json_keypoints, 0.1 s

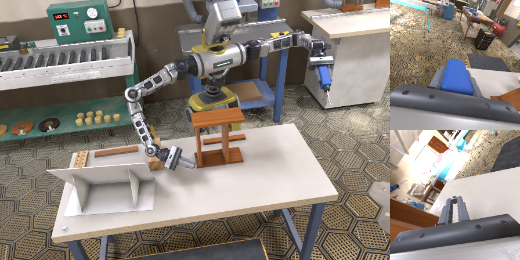R 459 -360 125, 70 69 -20, 48 -65 -59, 12. L 501 338 406, 83 -39 -41, -43 -90 0, 42. Base. Camera 1494 -732 1194, -73 29 -62, 41 91 -7
{"right": {"points": [376.0, -442.8, 149.5, 451.7, -349.5, 134.9, 467.1, -370.6, 115.8]}, "left": {"points": [401.7, 385.4, 454.5, 487.4, 310.4, 405.8, 513.9, 366.2, 405.7]}, "base": [0.0, 0.0, 0.000]}

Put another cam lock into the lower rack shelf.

{"right": {"points": [361.9, -451.1, 161.7, 427.9, -350.7, 153.9, 441.7, -362.6, 144.5]}, "left": {"points": [401.2, 385.3, 455.2, 489.2, 314.8, 406.7, 511.4, 361.6, 406.6]}, "base": [-0.2, 0.0, 0.000]}
